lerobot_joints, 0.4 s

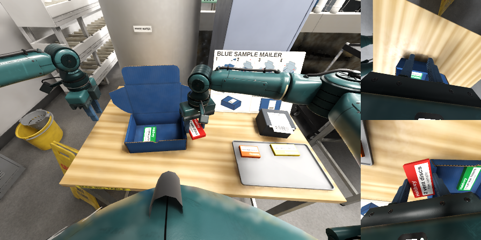R joints 83 28 -92 96 83 -86 54, 458 -86 914, 0 0 -100, -25 97 0, 53. L joints 96 50 -101 89 94 -84 -51, 508 279 961, -1 0 -100, 100 0 -1, 31. Torso joints 407. Base. Head -4 47. Camera 109 -6 1335, 68 -5 -73, -7 -100 0
{"right_j1.pos": 82.9, "right_j2.pos": 28.1, "right_j3.pos": -91.7, "right_j4.pos": 96.3, "right_j5.pos": 83.5, "right_j6.pos": -85.7, "right_j7.pos": 53.9, "right_grip.pos": 48, "left_j1.pos": 96.1, "left_j2.pos": 49.6, "left_j3.pos": -101.2, "left_j4.pos": 89.3, "left_j5.pos": 94.4, "left_j6.pos": -83.7, "left_j7.pos": -50.8, "left_grip.pos": 28, "t1.pos": 407.3, "forward.pos": 0.0, "left.pos": 0.0, "turn_left.pos": 0.0, "pan.pos": -4.0, "tilt.pos": 47.0}

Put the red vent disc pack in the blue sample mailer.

{"right_j1.pos": 83.0, "right_j2.pos": 10.0, "right_j3.pos": -91.3, "right_j4.pos": 76.3, "right_j5.pos": 83.9, "right_j6.pos": -85.4, "right_j7.pos": 64.2, "right_grip.pos": 43, "left_j1.pos": 96.1, "left_j2.pos": 49.6, "left_j3.pos": -101.2, "left_j4.pos": 89.3, "left_j5.pos": 94.5, "left_j6.pos": -83.7, "left_j7.pos": -50.9, "left_grip.pos": 28, "t1.pos": 407.2, "forward.pos": 0.0, "left.pos": 0.0, "turn_left.pos": 0.0, "pan.pos": -3.9, "tilt.pos": 47.0}
